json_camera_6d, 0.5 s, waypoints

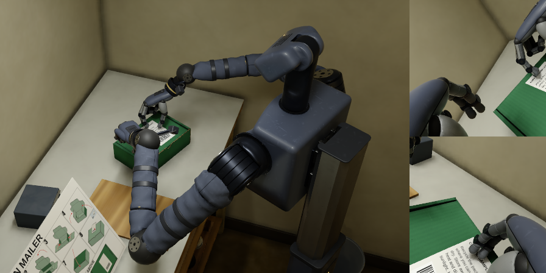R -185 -44 2084, -9 90 42, -100 -8 -4, 30, tips 15 25 124, 24 69 125, 6 70 126, -10 40 66, -21 39 60. L -243 21 1901, -21 49 85, 47 81 -36, 44, tips 15 -18 124, 24 -76 125, 7 -76 125, -10 -41 65, -21 -39 59. Base. Camera 1486, 4 -73 -68
{"right": {"position": [-0.185, -0.044, 2.084], "rotation": [0.006, 0.420, -0.908, -0.996, -0.082, -0.045], "gripper": 0.030, "thumb": [0.015, 0.025, 0.124], "index": [0.024, 0.069, 0.125], "middle": [0.006, 0.070, 0.126], "ring": [-0.010, 0.040, 0.066], "little": [-0.021, 0.039, 0.060]}, "left": {"position": [-0.243, 0.021, 1.901], "rotation": [0.860, -0.321, 0.396, 0.466, 0.810, -0.356], "gripper": 0.044, "thumb": [0.015, -0.018, 0.124], "index": [0.024, -0.076, 0.125], "middle": [0.007, -0.076, 0.125], "ring": [-0.010, -0.041, 0.065], "little": [-0.021, -0.039, 0.059]}, "base": [0.000, 0.000, 0.000]}

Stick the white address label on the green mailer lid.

{"right": {"position": [-0.178, -0.035, 2.091], "rotation": [0.005, 0.422, -0.907, -0.996, -0.083, -0.044], "gripper": 0.030, "thumb": [0.015, 0.025, 0.124], "index": [0.024, 0.070, 0.125], "middle": [0.007, 0.071, 0.126], "ring": [-0.010, 0.040, 0.066], "little": [-0.021, 0.039, 0.060]}, "left": {"position": [-0.285, 0.033, 1.873], "rotation": [0.898, -0.273, 0.345, 0.398, 0.838, -0.373], "gripper": 0.051, "thumb": [0.015, -0.013, 0.124], "index": [0.024, -0.079, 0.125], "middle": [0.007, -0.080, 0.125], "ring": [-0.010, -0.041, 0.065], "little": [-0.021, -0.039, 0.059]}, "base": [0.000, 0.000, 0.000]}
